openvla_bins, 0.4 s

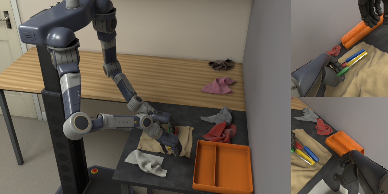R 120 255 1564, 9 79 60, 100 -6 -7, 28, tips 15 25 125, 21 68 126, 4 68 125, -12 69 121, -28 71 109. L 125 187 1763, 38 82 43, -90 22 37, 13, tips 16 -31 124, 21 -59 126, 4 -58 125, -13 -56 121, -28 -55 109. Base. Camera 1129, -1 -84 -54

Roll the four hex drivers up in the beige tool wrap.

128 128 128 128 128 128 75 128 128 128 128 128 128 128 128 128 128 128 128 128 128 128 129 129 129 128 129 128 0 129 127 128 128 128 128 128 128 128 128 127 128 128 128 128 128 128 128
